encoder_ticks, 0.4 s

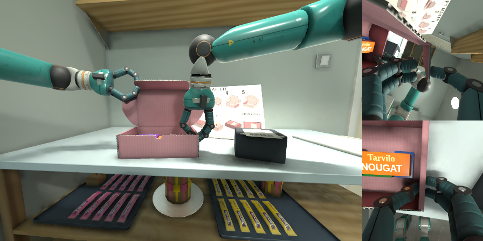R joints 121 60 -85 106 -94 78 -16, 549 -111 860, 24 0 -97, 0 -100 0, 4, tips 0 -11 144, 12 11 145, -12 9 145. L joints 103 67 -74 75 3 51 -76, 643 73 1025, 12 -99 -6, 32 -1 95, 18, tips 0 19 129, 12 -16 130, -12 -16 130. Torso joints 363. Base. Head -8 6. Camera 184 -13 947, 98 -14 -11, -14 -99 0
3424,2731,1079,3258,974,2932,1869,4,0,-11,144,12,11,145,-12,9,145,3224,2810,1207,2902,2082,2632,1185,18,0,19,129,12,-16,130,-12,-16,130,363,0,0,2048,1958,2117

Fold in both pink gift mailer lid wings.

3422,2732,1079,3258,974,2931,1866,0,0,-12,144,12,12,145,-12,10,145,3223,2833,1214,2858,2051,2721,1165,21,0,20,129,12,-19,130,-12,-18,130,363,0,0,2048,1958,2117
